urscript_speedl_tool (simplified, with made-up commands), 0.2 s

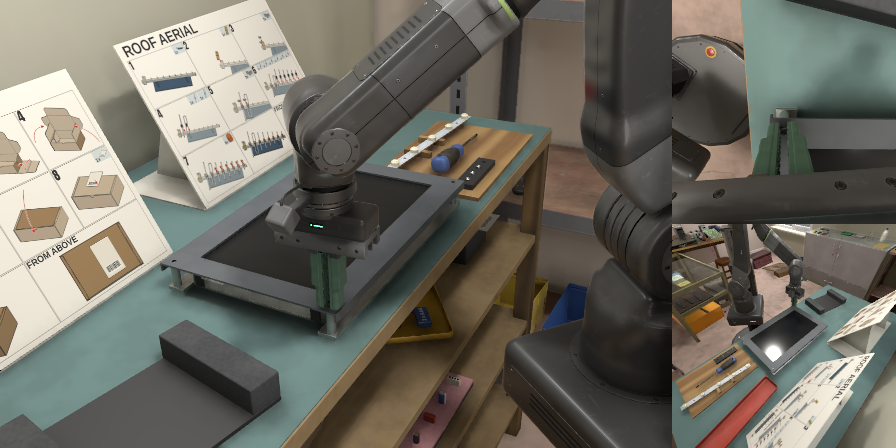R -26 490 746, 0 100 0, -91 0 41, 7. Base. Camera 549, -2 47 88, 100 4 0

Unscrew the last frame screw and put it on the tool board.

speedl(in_tool([0.000, 0.000, 0.000, -0.01, 0.00, -2.17]), a=5)
rq_move(255)
set_base([0.000, 0.000, 0.00])
